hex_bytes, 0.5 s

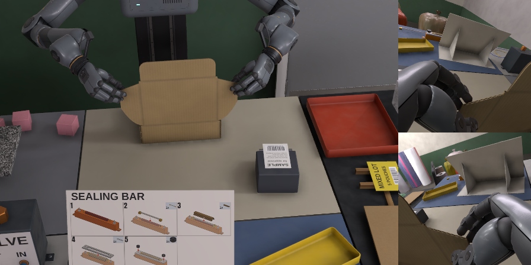R -265 1046 1553, 81 58 7, 9 1 -100, 22, tips 17 27 124, 25 66 124, 6 66 124, -13 40 67. L 88 1050 1581, -82 57 -5, -7 -2 100, 22, tips 17 -27 124, 25 -66 125, 6 -66 124, -13 -40 67. Base. Camera 1256, -1 61 79, 100 2 0

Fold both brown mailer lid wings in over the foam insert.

80680283D800800800C3680080080080080080080080080080080080080180083C800800800C43800800800800800800800800800800800800800800800
